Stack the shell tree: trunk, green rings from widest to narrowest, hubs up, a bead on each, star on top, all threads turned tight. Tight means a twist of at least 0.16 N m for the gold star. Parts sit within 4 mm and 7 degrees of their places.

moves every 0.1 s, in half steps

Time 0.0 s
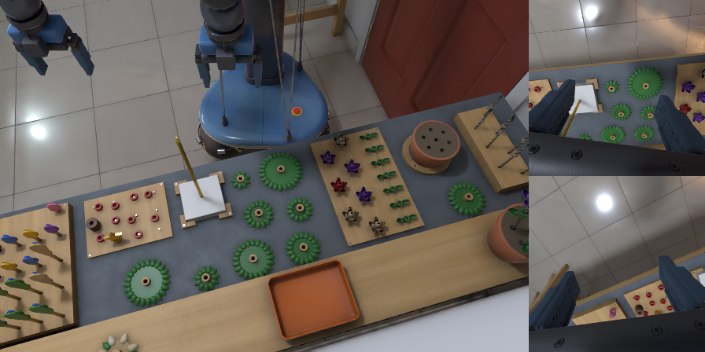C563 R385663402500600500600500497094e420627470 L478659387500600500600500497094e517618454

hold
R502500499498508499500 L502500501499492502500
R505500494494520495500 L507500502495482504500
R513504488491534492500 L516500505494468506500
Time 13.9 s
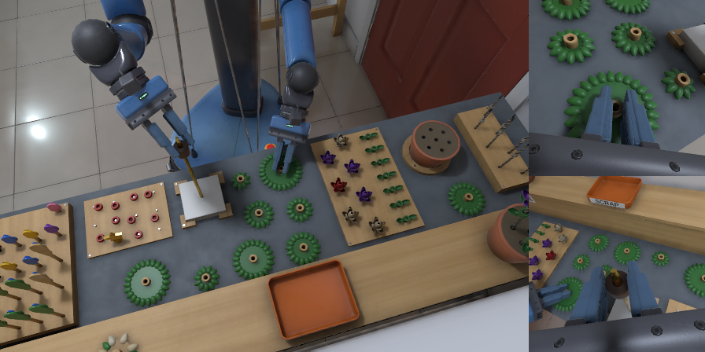C563 R456659346556560443429500429027e413671440 L502718365476560424405500530016e514668488

R498590501
R498592501
R500592500
R500590500
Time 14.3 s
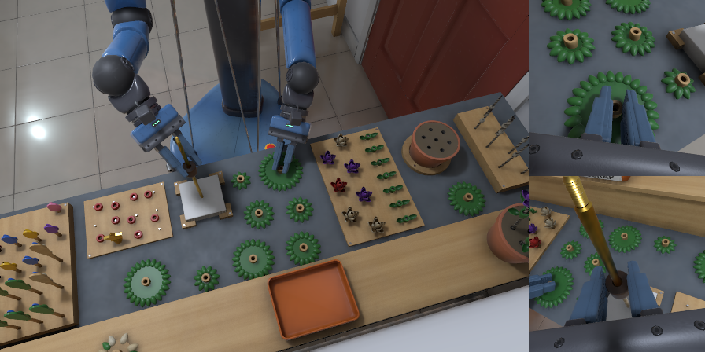C563 R456680346556560443429500429027e411674451 L503718365476560424405500530016e514668488

R500590500
R500592500
R499592502
R501588502
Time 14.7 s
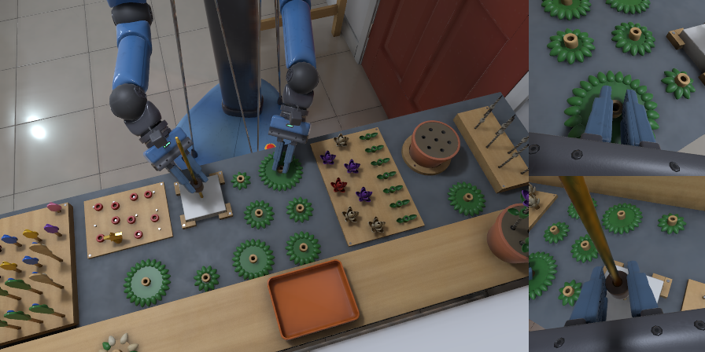C563 R456700346556560443429500429027e410675457 L503718365476561424405500530016e514668488

R500572500
R500552500
R498532501
R498518501500500500512
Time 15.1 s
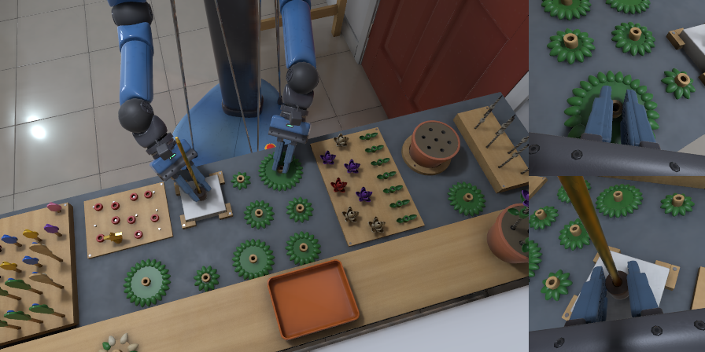C563 R456711346556560443429500430027e410675458 L503718365476561424405500530016e514668488

hold
hold
hold
hold
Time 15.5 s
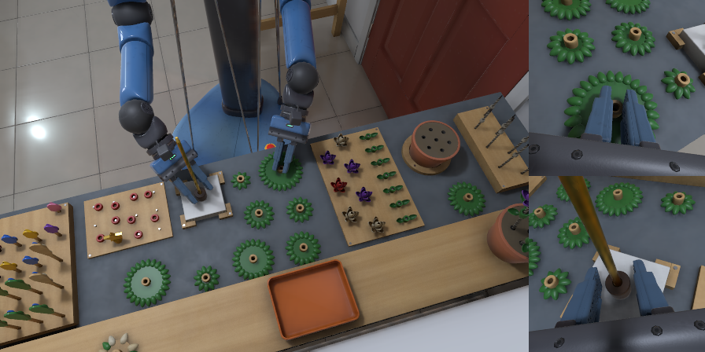C563 R456711346556560443429500429039e410675458 L503718365476560424405500530016e514668488

hold
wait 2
R490496514 L500488500
R472490525 L499472498500502500500
R455484522500498500500 L493452498500506500500
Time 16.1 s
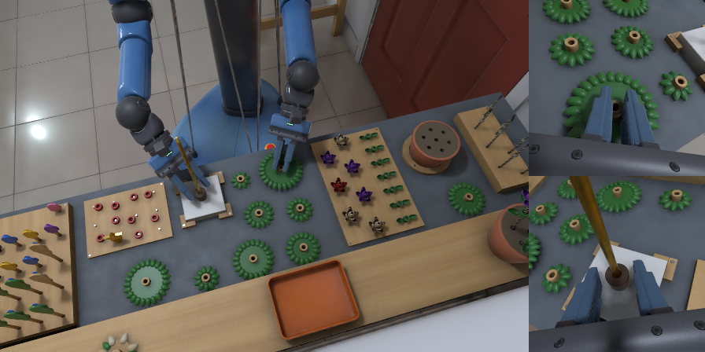C563 R453710349556560443429500430039e409675461 L503715365475561424405500531016e514668488

R445480506500496500489 L487432498500512500500
R451478463500496500500 L479416494500520500500
R461480420500494500500 L469406488500524500500
R467482399500494500500 L464404486500528500500
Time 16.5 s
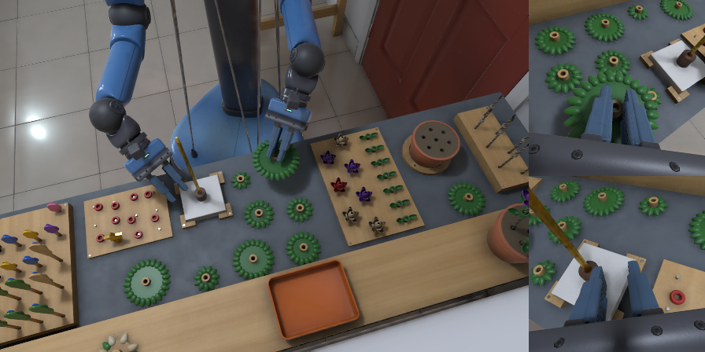C563 R443706344558560445431500428028e408674453 L499700364467561427409500541016e513669485

R470484396500494500500 L462404485501528502500
R473482399500494500500 L460404487499528502500
R474480401501496502500 L459404490498528501500
R471482400501496502500 L459404488500526500500
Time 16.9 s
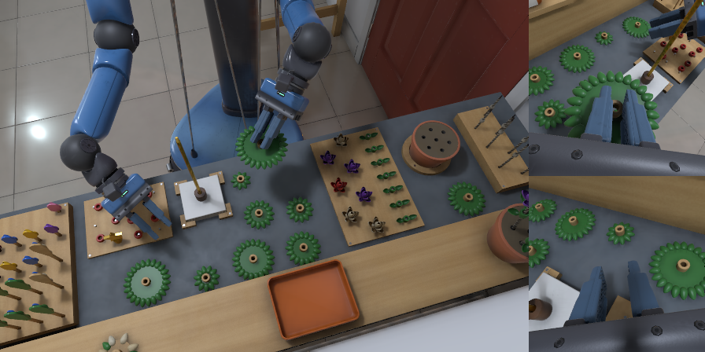C563 R436702319561560448435500424028e406667429 L489676361451560437421500561016e514673471

R473482399500496500500 L458404486500524500500
R476484409500496500500 L457406484500524500500
R478488423500496500500 L455408482500522500500
R484492446500496500500 L449412482501520502500
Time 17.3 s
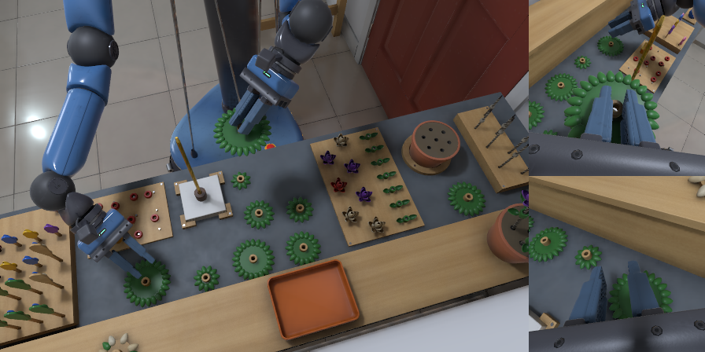C563 R430698298563560451438500422028e402652406 L480655357441560446433500574016e515675446

R490494467 L442418480501518502500
R495496485 L430432476500516500500
L420448470500512500500
L421472468500510500500
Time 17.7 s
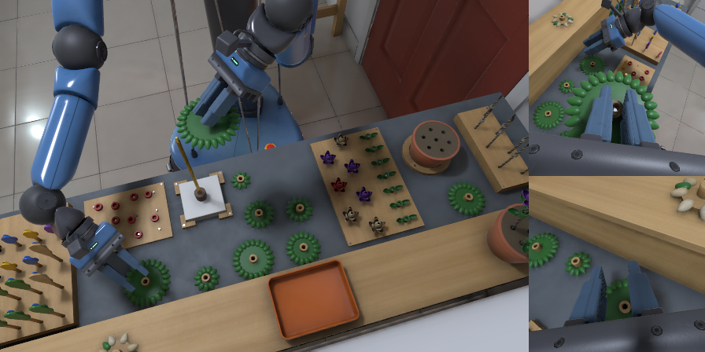C563 R429697294564560451439500421028e401646400 L467641353435561454442500581016e510670423

L430492469498508501500
L451506477499504502500
L473510485501502502500
L489508493500502500500
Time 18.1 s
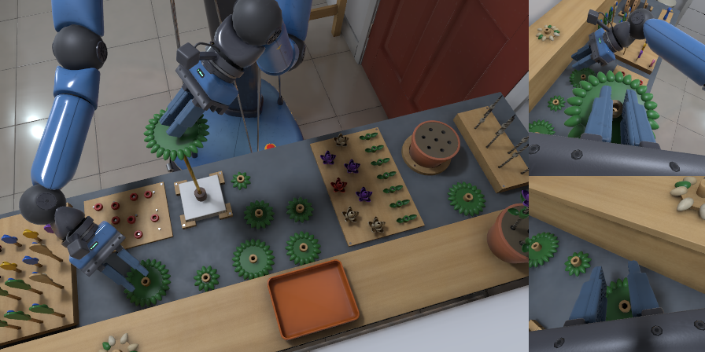C563 R429698294563560451439500421028e401646400 L452640347433560457446500584016e505668418

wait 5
L501498502
hold
hold
hold
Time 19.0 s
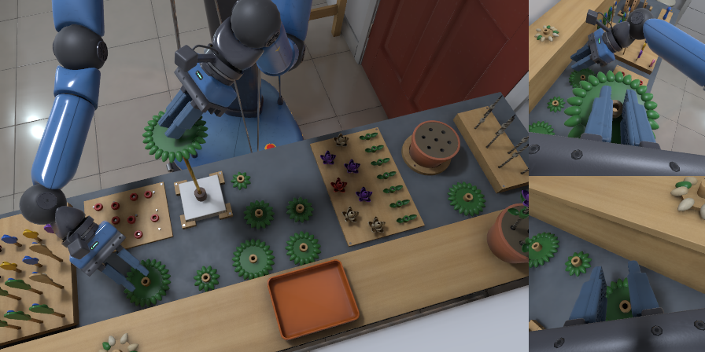C563 R429698294563560451439500421028e401646400 L452640346433560457446500584016e505668418

L500506500
L500512500
L500514500
L501516502
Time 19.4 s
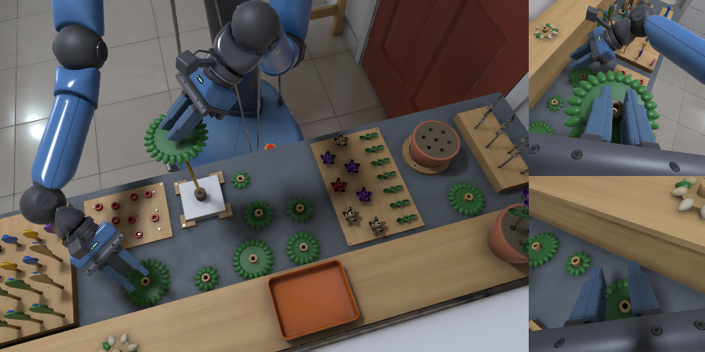C563 R429698294563560451439500421028e401646400 L452642346433560457446500584016e506669420

L501522502
L500528500
L500538500
L500550500
